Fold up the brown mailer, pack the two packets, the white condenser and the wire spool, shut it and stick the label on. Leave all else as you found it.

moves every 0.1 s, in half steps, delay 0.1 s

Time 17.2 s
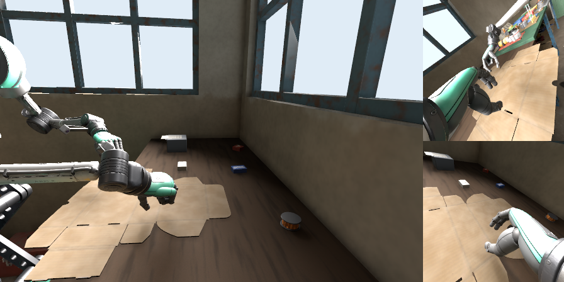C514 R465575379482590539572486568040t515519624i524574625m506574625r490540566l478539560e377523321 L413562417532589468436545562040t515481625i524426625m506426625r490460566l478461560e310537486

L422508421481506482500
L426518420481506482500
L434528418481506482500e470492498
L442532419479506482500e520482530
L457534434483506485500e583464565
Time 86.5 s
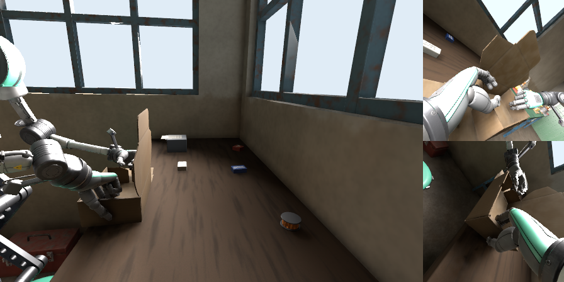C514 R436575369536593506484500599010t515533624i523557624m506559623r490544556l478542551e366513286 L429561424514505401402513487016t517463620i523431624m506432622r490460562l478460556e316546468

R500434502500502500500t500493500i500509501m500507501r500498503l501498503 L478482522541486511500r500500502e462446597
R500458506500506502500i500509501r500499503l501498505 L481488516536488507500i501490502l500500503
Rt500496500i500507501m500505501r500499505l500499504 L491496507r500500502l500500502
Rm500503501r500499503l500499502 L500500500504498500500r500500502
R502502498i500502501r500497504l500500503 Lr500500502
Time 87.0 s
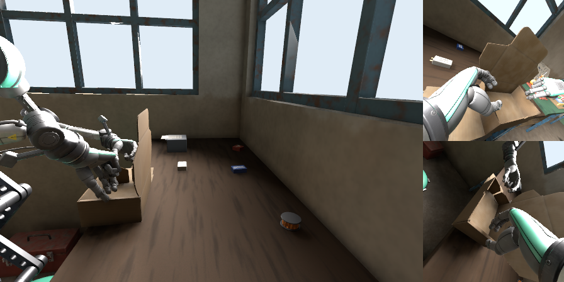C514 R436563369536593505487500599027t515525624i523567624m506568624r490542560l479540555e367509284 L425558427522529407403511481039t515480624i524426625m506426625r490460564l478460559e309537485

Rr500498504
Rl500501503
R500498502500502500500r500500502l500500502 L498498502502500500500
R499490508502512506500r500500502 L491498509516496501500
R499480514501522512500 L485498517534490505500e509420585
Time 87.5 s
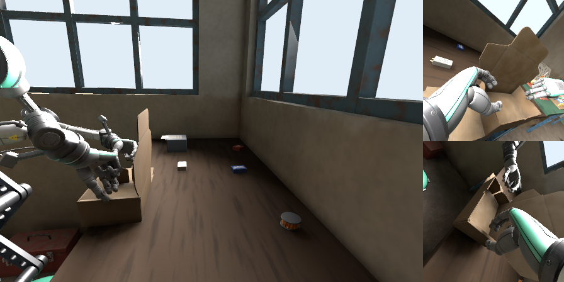C514 R436563369535593505487499599030t515525624i523569625m506569625r490540565l478540558e367509284 L425558427522530407403511481040t515481624i523426625m506426625r490460566l478460559e309536486

R499482518501524514500 L482498519534490503500e511414583
R499490518501522512500 L483494511526494498500e500450544
R499498516501522512500 L486496505520496498500e478504498
R501498514501520512500l501500501 L490498505520494500500e464530473
R501498514503520512500 L489502511524492500500e461536465
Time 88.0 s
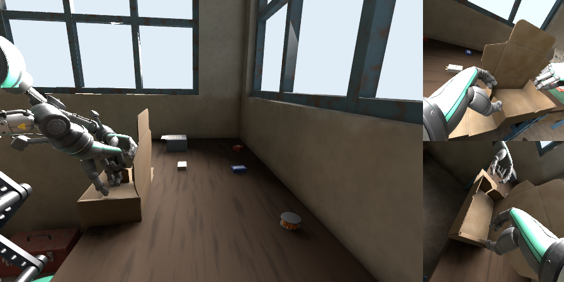C514 R436560373525597500507498600030t515524624i523569625m506569625r490540566l478539559e370509286 L422558431528552419404516477040t515481624i523426625m506426625r490460566l478460559e309524499

R500496520503530516500 L483504517535492495500
R500498528502542524500 L476510522545492488500
R501502534504548528500 L472512528550494482500
R500514530504548528500 L469518530550498478500
R498532520503534518500 L470526528550504474500
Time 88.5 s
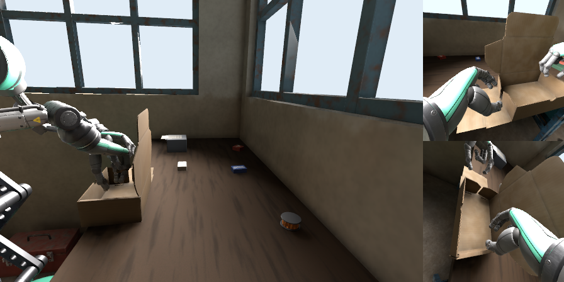C514 R435560379506600497537500593030t515524624i523569625m506569625r490540566l479539560e373510292 L417560437538572442407530478040t515481624i523426625m506426625r490460566l478460559e296532489

R499550510 L470532526547508470500
R500566502500504502500 L470536528543512467500
R498572500 L467540529539518465500
R498564500 L469546534533526465500
R500552500 L471554536527532466500
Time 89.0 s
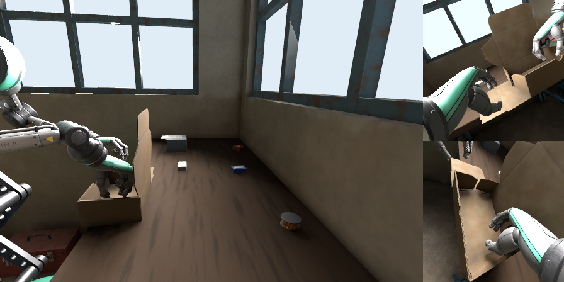C514 R435573382497600498551504586030t515524624i523569625m506569625r490540566l479539560e373516296 L410569445556577470419559503040t515481624i523426625m506426625r490460566l478460559e284530486

R502538500 L485564531518528473500
R500532500 L504568522512520481500
R500518500e502500502 L509546511507512491500
Ri501503501
Rm501501501
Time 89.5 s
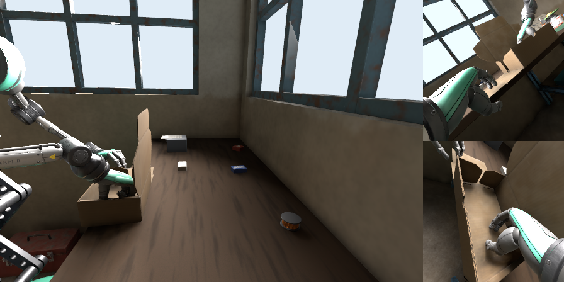C514 R435581382498600499551502586028t515524624i523566625m506568624r490540566l479539560e372518298 L408583452565569469437572529040t515481624i523426625m506426625r490460566l478460559e290528491

Ri501504501
R496516496i501505501m501502501
L502500500
Ri501506502m500502502 L504500500
Rt500499501
Ri501506502m500502502 L504500500
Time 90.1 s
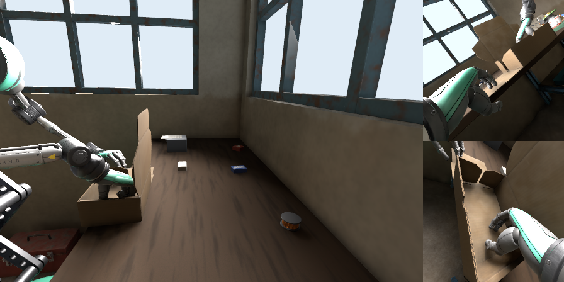C514 R435581382498600499551502586028t515525624i524567625m507569625r490540566l479539560e372518298 L408583452565570469437572529040t515481624i523426625m506426625r490460566l478460559e291528491

Ri501507501
hold
Ri501508501m500503501
Rt500500499 L508500501
L518500503
Ri500507501 L528500506
L531500509
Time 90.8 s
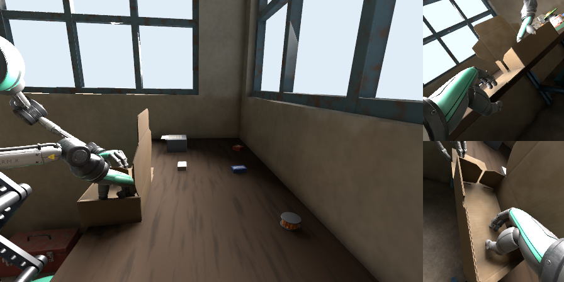C514 R435581382498600499551502586029t515525624i524569625m506569625r490540566l479539560e372518298 L410583453565569469437572529040t515481624i523426625m506426625r490460566l478460559e292528492

Ri500507502 L528486506502508502500
Rm500503502 L522454504505524508500
L518430497509536515500
L517422487513540517500
Ri501507501 L516424477513538515500
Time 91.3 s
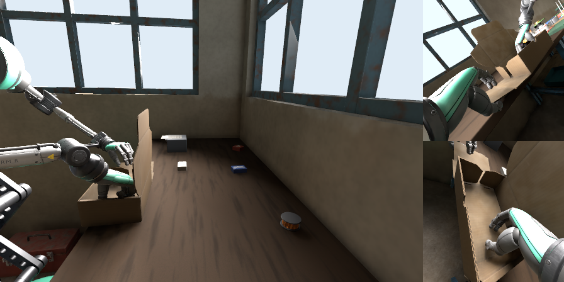C514 R435581382498600499551501586030t515525624i523569626m506570626r490540566l479539560e372518298 L415573452554575462439566544041t516481624i523426625m506426625r490460566l478460559e304518503

L516428471511534513500
L515432465511534513500
L518434457515534515500e552460508
Rm501501501 L520440449519536516500t499498500
L523450438521536516500
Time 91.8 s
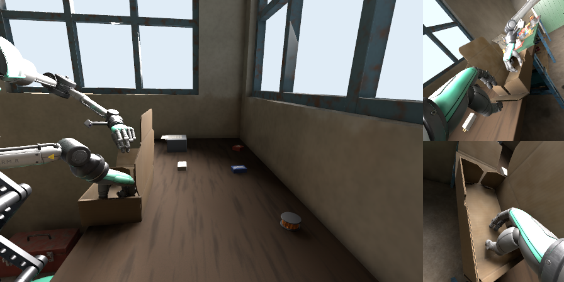C514 R435581382499600499551501586030t515525624i523570626m506570626r490540566l479539560e372518298 L418556443533585459449553568042t515482624i523426625m506426625r490460566l478460559e320498511

Ri501506501 L528458432525534516500t499497500
L528466428527534514500
Rm500501501 L526476426529532512500t499496500
Ri501505501 L524484422531532511500
L525494420533528511500
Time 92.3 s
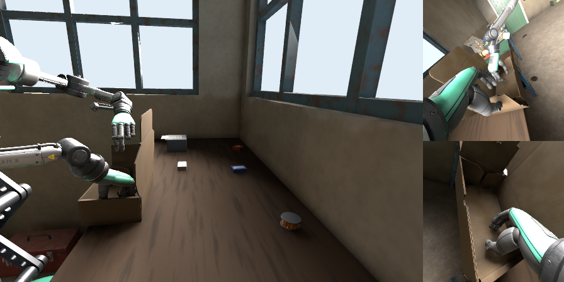C514 R435581382499600499551501586030t515525624i524570626m506570626r490540566l479539560e372518298 L423548425510596474469528591040t515481624i523426625m506426625r490460566l478460559e341498506

L523510420537522511500
L518526423537516509500t500498500
L515542433530510504500
L512544449518506501500
Ri501505500 L506528472
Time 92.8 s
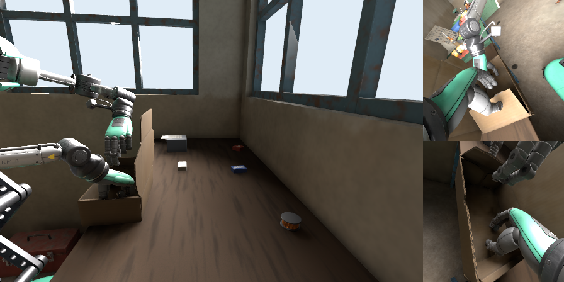C514 R435581382499600499551501586030t515525624i524570626m506570626r490540566l479539560e372518298 L427554407500600502483498598041t515482625i523426625m506426625r490460566l478460559e364497489

Rm500501500 L503508490502502500500
hold
hold
hold
Rm500500501 L502472530480500496500t499501500i500496500m500495500
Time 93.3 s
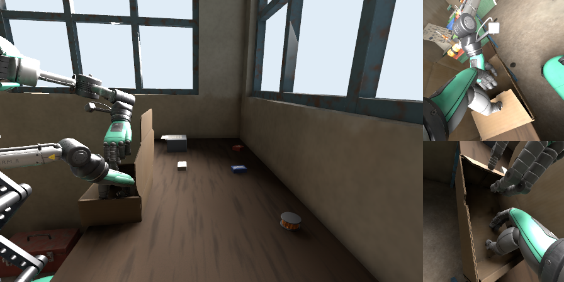C514 R435581382499600499551501586030t515525624i524570625m506570625r490540566l479539560e372518298 L427555405500600504484496599041t515481625i523426625m506426625r490460566l478460559e367498485

Ri501504502 L499446564462500495500t500508500i500490500m500490500
L497442590456498492500t500511499i500490500m500490500
Rt500502500i500502500m500499500 L494458596456498494500t500511499m500493500
Rt501507499i500498499m500497499r500501498l500500498 L492476602454500494500t500508499
Rt500499500i500499500m500499500r500501500l500499500 L489490607456500492500t500502500i500499500
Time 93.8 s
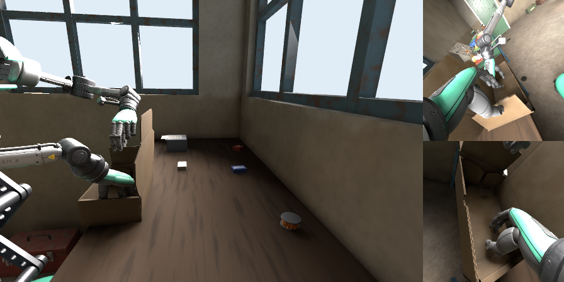C514 R435581382499600499551501586029t515525624i524570625m506569625r490540566l479539560e372518298 L426544422505596473484527595062t515492624i524416625m506415625r490460566l478460559e353499498

Rt500498501i500500501m500500501 L485502611458500493500t500499500
Rt499496501r500500501l500500501 L485508609460500495500
Rt500498501m500501501 L485516607462500495500
Rm500501501 L487522607466498495500
L485526605468498495500
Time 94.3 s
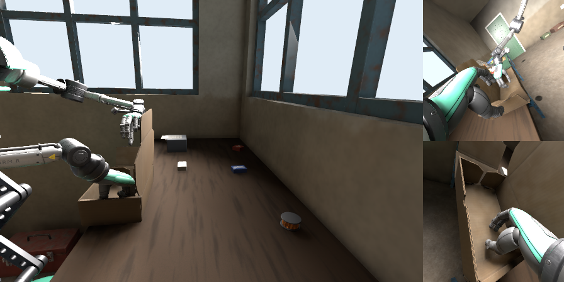C514 R435581382498600499551501586029t515525624i523569625m506569625r490540566l479539560e372518298 L422545449511581442487559580063t515493624i524415625m506415625r490460566l478460559e338503505

Rt500498500 L486526597472500496500
Rm500502501 L491518561482500497500
Ri501501501 L498508524
hold
L502500500
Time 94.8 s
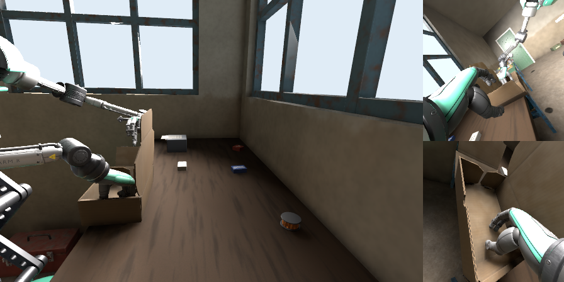C514 R435581382498600499551501586030t515524624i524569625m506569625r490540566l479539560e372518298 L420549464514570430489572569063t515493624i524415625m506415625r490460566l478460559e337508503

Rt500501500 L504504498
L509522489500502500500
L516540475
Rm500502501 L519550467500502500500
L519550465500502500500
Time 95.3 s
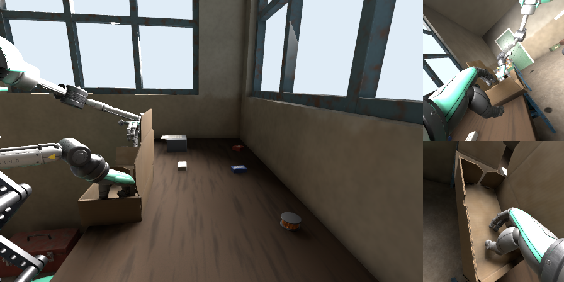C514 R435581382498600499551501586030t515524624i524569625m506569625r490540566l479539560e372518298 L422554461513570429489572569063t515493624i524415625m506415625r490460566l478460559e340510501

L515542463
L510532457
L508514450498500500500
Rm500503501 L509496445
L511488439496500500500
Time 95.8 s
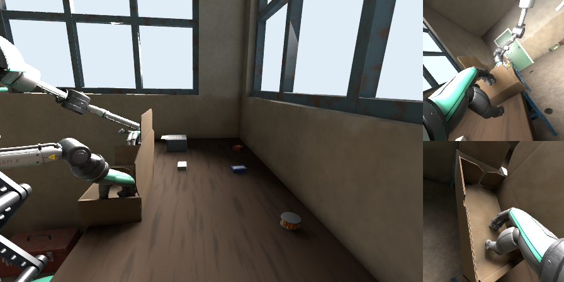C514 R435581382498600499551501586030t515524624i524569625m506569625r490540566l479539560e372518298 L425562450512569428490573568063t515493624i524415625m506415625r490460566l478460559e344516495

L509490439496500500500
L509494439
L509500439
L511508437506500500500
L511512437514500503500
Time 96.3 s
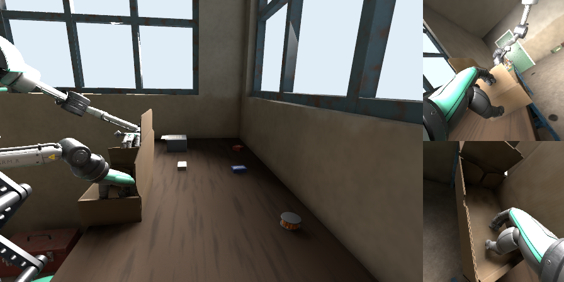C514 R435581382498600499551501586030t515524624i524569625m506569625r490540566l479539560e372518298 L427560434512568427490574567063t515493624i523415625m506415625r490460566l478460559e345518493

L511514439526500504500
L509516443532500505500
Ri500502501 L507512462524500502500
hold
Lm500499501
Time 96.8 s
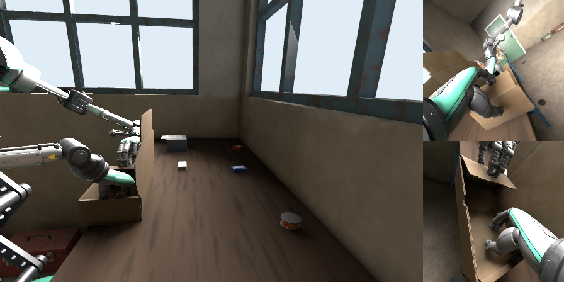C514 R435581382498600500551501586030t515524624i524569626m506569625r490540566l479539560e372518298 L429564422510581442489559580063t515493624i524415625m506415625r490460566l478460559e349516492

Rm501503501
L502502498502500500500t500495500i500503500m500502500
L500500496518500503500t500490500i500509500m500509500
Ri501502500 L500498494536500507500t500487500i500512500m500512500
Rm500502501 L502498494548500504500t500500501i500512500m500512500
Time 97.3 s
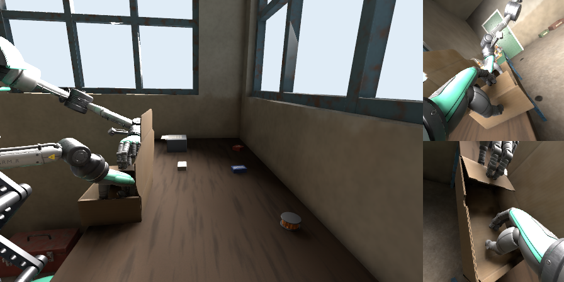C514 R435581382498600500551501586030t515524624i523569626m507570625r490540566l479539560e372518298 L429564421509585448488552584054t515488624i524420625m506418625r490460566l478460559e349515493

L503502492550500500500i500505500m500511500
L504506494545498494500i500505500m500506500
L504512496539498489500t501500500i500501500m500501500
L504514498535496485500t501486498i499506499m500504498r500500499l501500499
L504516500531496484500t502474495i499512497m499510496r500500497l501500497
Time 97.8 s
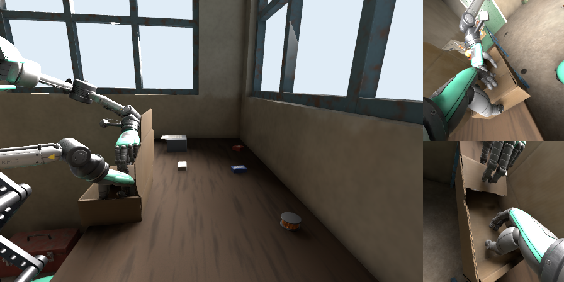C514 R435581382499600499551501586030t515524624i524570625m507570625r490540566l479539560e372518298 L429565421513598485487517598045t515488625i524428625m506428626r490460566l478460559e354504495

Rm499501501 L502518500531496484500t502473494i498513497m499511496
Ri501501501 L502518498533494487500t501485497i499510498m500506499r500500497
L504518496531494486500t500485497i499511498m500506500r500500497l500500498e521476492
L504520494529494484500t501485496i499511497m500506499l500500498
L504524496531492485500t500488498i500507499m500504500r500500497l501499498
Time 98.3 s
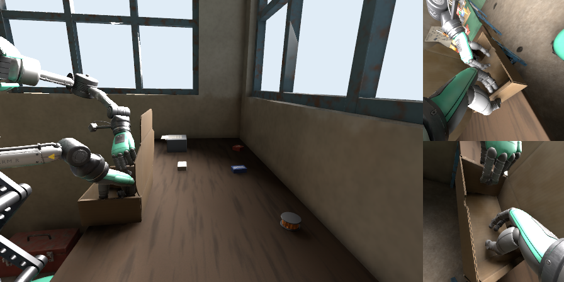C514 R435581382499600499551501586030t515524624i524569625m506570625r490540566l479539560e372518298 L430569422526596514482491598019t516473623i523439624m506439623r490460562l479460556e357497495

L506526497531490487500t500493499i500502501m500500501r500500497l501499498
L506522498521494492500t500497500i501498502m500497502l500499498
Rm500500501 Lt500498500i500498501m500497501r500499498l500500498
Ri500501500 Lt500499500i500498501m500497501l500499498
Rm501500501 L502510502502500502500t499500500m500497501r499498500l501500500
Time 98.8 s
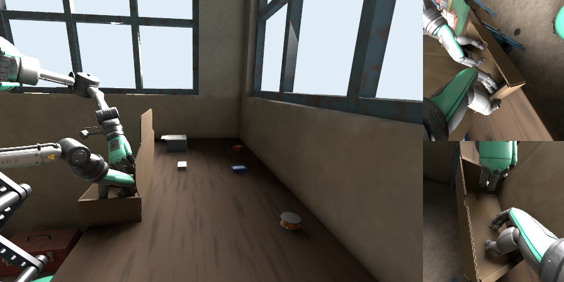C514 R435581382499600500551501586030t515524624i524569626m506570625r490540566l479539560e372518298 L430572422533589531476477594021t515475624i523439625m506439624r490459558l479459553e361497492

Lt500501500i501499500r499499502l500500502
L502506502t500501500m500498501r500500503l500501503
Lt501498500m501500500r500501503l500501503
Rm500500501 L502504500t501495499i499502499m500502499
hold
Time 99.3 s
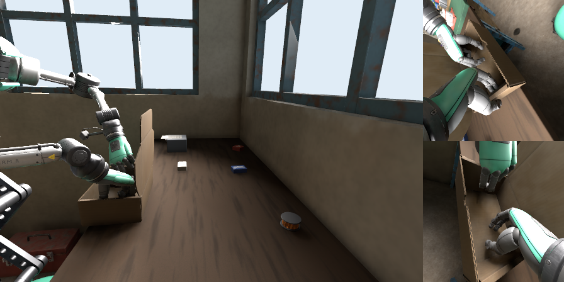C514 R435581382499600499551501586030t515524624i524569625m506570625r490540566l479539560e372518298 L431572422533589531476476594024t515475624i524437625m506437624r490459561l479460556e361497492

Lt500494499i499504500m500503500r500500501
L500504502t500493499i500504500m500503500
L500504504t501492499i500505500
L500504506t501491498i500505499m500503499r500500499
Ri499502501 L499504508t501490498i499506498m500504498l500500499
L501506510t501489498i499507498m500505498
L501506510t501489497i499508497m500506497r500499499
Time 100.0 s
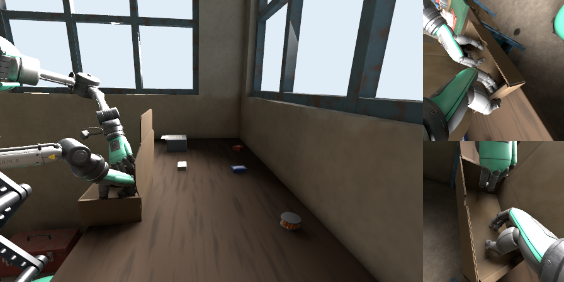C514 R435581382499600499551501586030t515524624i524569625m506570625r490540566l479539560e372518298 L430572422533589531476476594021t515474624i523438625m506438625r490459561l478460555e361497492

L499504510
L499506510t501488497i499509497m499507497r500499499
Rm501500500 L499506512t501487496i499510497m499509496l501499499
Ri500502500 L499506514
Lt501486496i498512497m500510496r500500499
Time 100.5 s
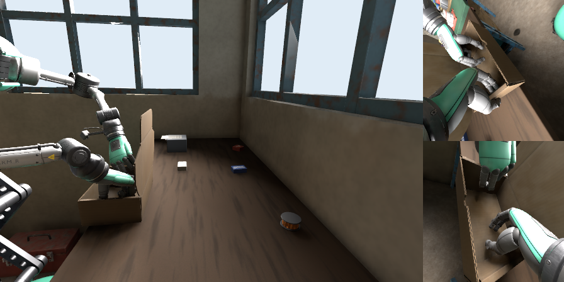C514 R435581382498600500551501586030t515524624i524569626m506570625r490540566l479539560e372518298 L430572423533589530476477594020t515472623i524437625m506437625r490458560l479460554e360497493

L501506514
Lt501484495i498513496m500511495r500500498l500500499
Rm500499501
Lt501482494i498514495m499512494l500500499
Ri499499500
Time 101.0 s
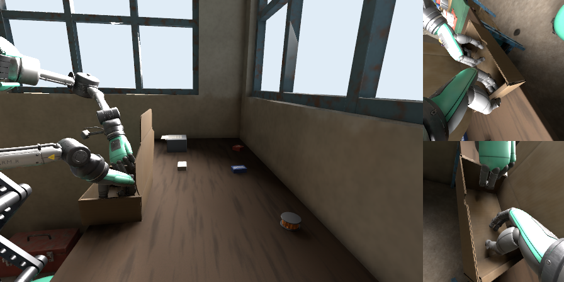C514 R435581383498600500551501586030t515525624i524571625m507569625r490540566l479539560e372518298 L430572424533589530476477594019t515472623i523437625m506438624r490458558l479459553e360497493

Lt502480494i498515495m499513495r500499499l500500499
Rm499501501 Lt502478493
Ri500499501m499502501 L501504508496502500500t502477492m500512495r500499499l500499499
L501504510486506499500t503475491i498514495r499499499
Rm500503501 L501502510478508498500
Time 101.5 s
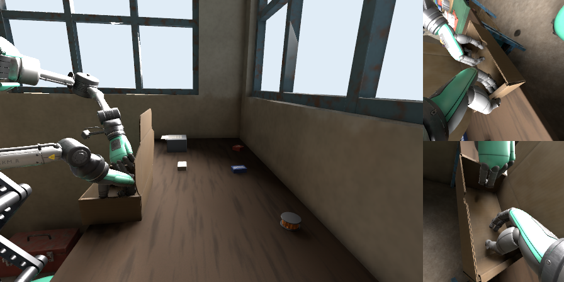C514 R435581383498600500551501586029t515525624i523570625m506568625r490540566l479539560e372518298 L430572424534590527477480595016t515471623i523440625m506440624r490457557l478459552e359497494

L501502510476510498500t503474491i498517494m499514494r500500499l500500499
Rm500503501 L502502506480508498500
Lt502478492i498516494m499514494r500500499
Rm500503501 L504502496496502500500t502479492
L504502496i498513495
